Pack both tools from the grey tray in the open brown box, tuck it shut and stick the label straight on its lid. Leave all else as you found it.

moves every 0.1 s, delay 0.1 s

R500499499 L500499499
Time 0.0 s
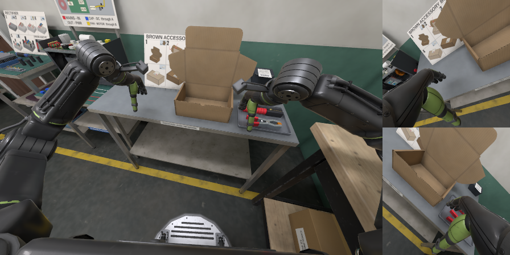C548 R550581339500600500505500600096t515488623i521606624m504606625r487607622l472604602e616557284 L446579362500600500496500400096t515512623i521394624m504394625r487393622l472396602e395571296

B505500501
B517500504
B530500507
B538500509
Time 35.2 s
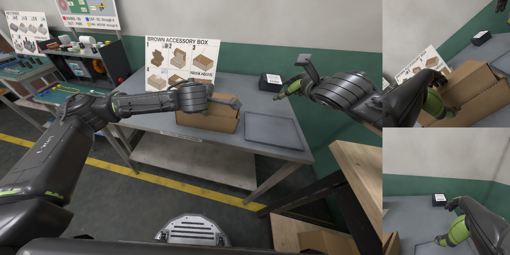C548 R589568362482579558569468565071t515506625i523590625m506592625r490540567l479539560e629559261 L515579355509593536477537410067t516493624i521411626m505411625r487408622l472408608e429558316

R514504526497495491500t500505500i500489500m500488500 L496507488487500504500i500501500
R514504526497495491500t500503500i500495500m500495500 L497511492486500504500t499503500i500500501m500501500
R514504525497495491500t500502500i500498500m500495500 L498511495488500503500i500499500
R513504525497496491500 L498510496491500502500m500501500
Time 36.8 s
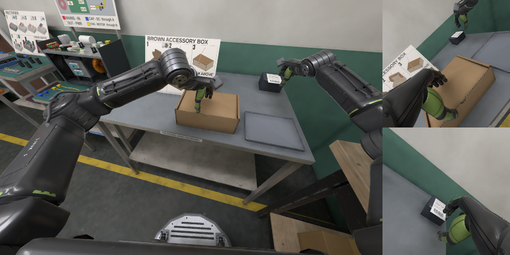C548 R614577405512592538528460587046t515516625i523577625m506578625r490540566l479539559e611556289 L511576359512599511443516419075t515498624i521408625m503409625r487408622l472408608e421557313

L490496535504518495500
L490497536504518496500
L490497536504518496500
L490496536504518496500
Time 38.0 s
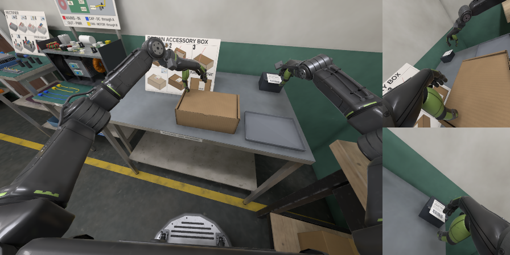C548 R615581408514588545527453584043t515518625i523575625m506577626r490540566l479539559e611558289 L505574385529595510414531458072t515497625i521410625m504410625r487409622l473410609e428561315

R509527525516500495500t500506500i500495500m500494500 L497499500502512497500t500489500i500511500m500512500r500512500l500510499
R507518522514500496500t500501500i500499500m500499500 L495499499502512498500t500490500i500512500m500512500r500512500l500509499
R506508520512500496500t500506498i500497499m500497499 L496498499502511498500t500491500i500510500m500505500r500505500l500504500
R506501519512500496500t500501500i500499500m500499500 L496499499502510498500t500492500i500505500m500505500r500505500l500504500
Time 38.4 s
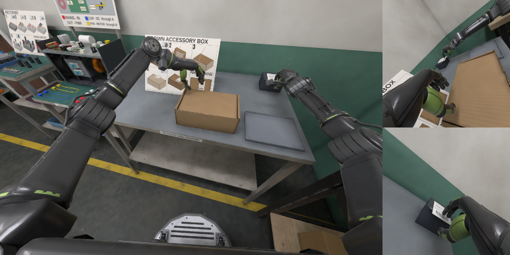C548 R619591419519577561523436573033t515523625i523571625m506572626r490540566l479539559e604568293 L504574385534594507410535475041t515482625i521426626m504427626r487426622l473426609e431561315

R507500518511500496500t500507499i500496500m500496499r500500499l500500499 L496499499502510498500t500497500i500503500m500503500r500503500
R503504511t501511497i500494499m500494498r500500497l500500497 L498499499501507498500m500501500
R498504502t500499500i500499500m500499500r500500501l500500501 Lt500495498i500504499m500502499
Ri500502500m500501501l500500501 Lt500498500i500501500m500501500
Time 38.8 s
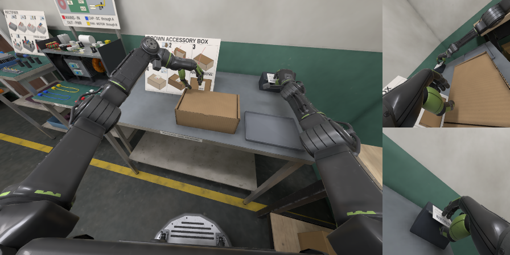C548 R621592426522568570520427565018t516533623i523565625m506566624r490540564l479539558e591570301 L503574385538593505408538486032t515477625i521431625m504429625r487430622l473428609e436560316

Li500499500
hold
R498498498
L498499499
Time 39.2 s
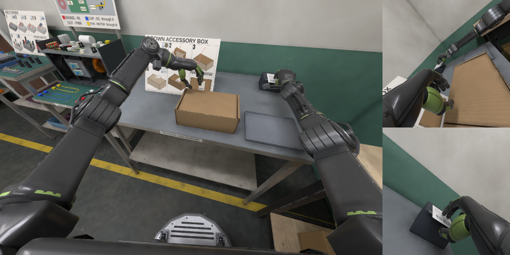C548 R621592425522568570520427565028t515526624i523568625m506568625r490540566l479539559e590571302 L503574385537593505408538486030t515475625i521431625m504431625r487430622l473428609e436560316

L498499499
L498499499
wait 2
R499497498t500505500i500496500m500495500 Lt500494500i500505500m500505500r500505500l500505500
R499496498
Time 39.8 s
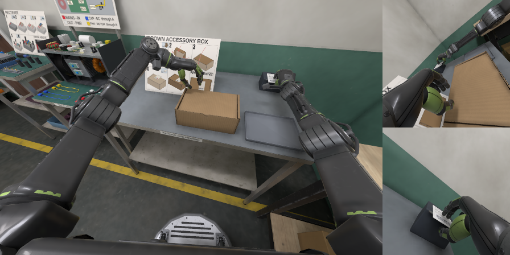C548 R621592425522568570520427565028t515526624i523568625m506568625r490540566l479539559e590571302 L503574386537593505408538486030t515475625i521431625m504431625r487430622l473428609e436560316

R498495497499500500500i500496500m500495500 Lt500494500i500505500m500505500r500505500l500505500
R498495497t500504500i500496500m500495500 Lt500495500i500505500m500505500r500505500l500505500
Ri500496500m500495500 Lt500495500i500505500m500505500r500505500l500505500
R499496498t500503500i500496500m500495500 Lt500495500i500505500m500506500r500505500l500505500
